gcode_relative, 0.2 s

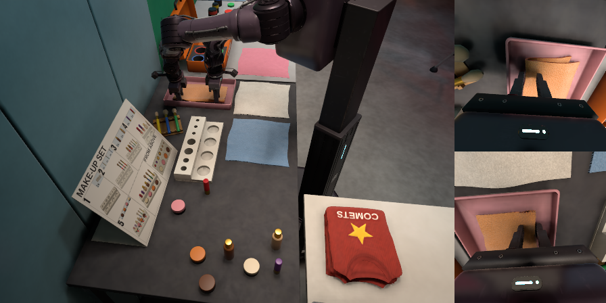R 436 103 30, 0 0 -100, -57 82 0, 26. L 579 206 29, 12 -17 -98, 56 -80 21, 26. Base. Camera -415 932 963, 47 -48 -74, -74 -67 -3

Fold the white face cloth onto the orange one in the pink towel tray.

T1 G91 G1 X0.0 Y0.6 Z2.0
T2 G91 G1 X-0.2 Y0.1 Z1.9
